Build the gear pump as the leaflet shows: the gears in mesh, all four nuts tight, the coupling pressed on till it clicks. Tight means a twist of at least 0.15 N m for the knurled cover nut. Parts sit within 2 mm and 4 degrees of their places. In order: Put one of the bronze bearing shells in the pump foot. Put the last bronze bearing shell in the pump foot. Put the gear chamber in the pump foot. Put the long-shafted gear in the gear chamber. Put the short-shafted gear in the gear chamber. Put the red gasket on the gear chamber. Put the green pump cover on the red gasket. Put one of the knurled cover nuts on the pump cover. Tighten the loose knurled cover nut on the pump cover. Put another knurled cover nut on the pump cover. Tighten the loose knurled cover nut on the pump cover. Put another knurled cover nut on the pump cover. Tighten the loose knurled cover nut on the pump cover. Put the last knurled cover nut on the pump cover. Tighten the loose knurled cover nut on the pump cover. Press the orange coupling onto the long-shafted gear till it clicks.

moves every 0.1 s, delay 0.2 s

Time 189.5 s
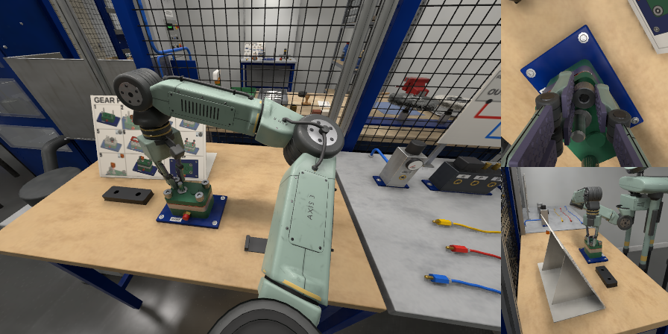C538 R442583340500600500571500571019e528544324

R501500499499548500500e499502501
R501500499499546500500e500503501
R501500499499531500500
hold
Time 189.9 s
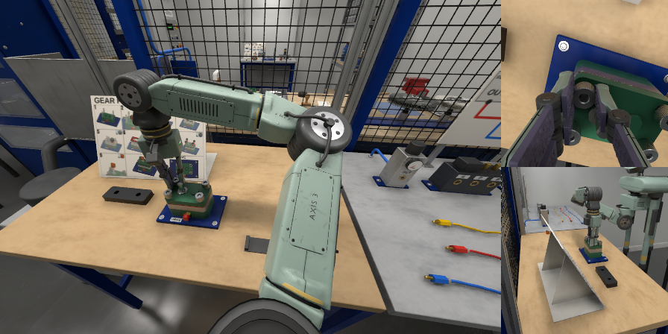C538 R442584340500600501600500509019e529540322

hold
hold
R501500499500508500500
R500500499500515500500
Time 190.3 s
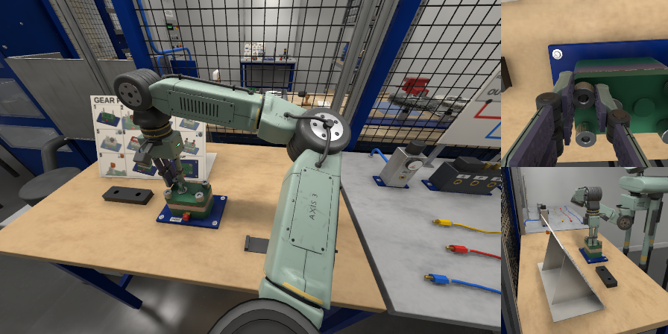C538 R442583340500600500598500482019e529541322

R500500499500518500500e499501501
R500500499500518500500e499507504
R500500499500518500500
R501500499499518500500
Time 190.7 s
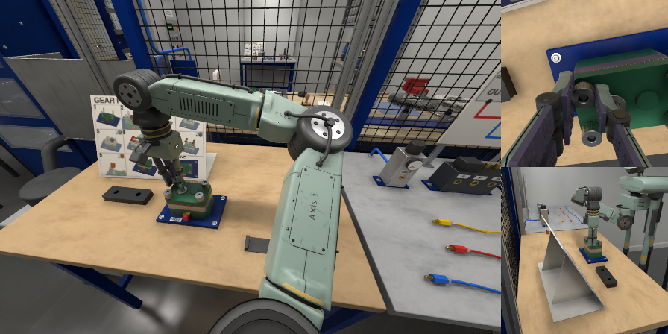C538 R442583340500600501594500467019e529540322

R501500500499519500500
R501500500500518500500
R501500500500518499500e499501501
R501500499500518499500e499508505
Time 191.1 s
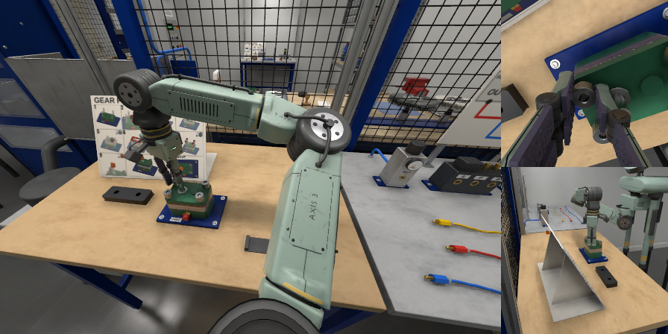C538 R441583340499600500583500445019e529540322

R501500499500519500500
R501500499500519500500
R501500499499515500500
R500500500500495500500
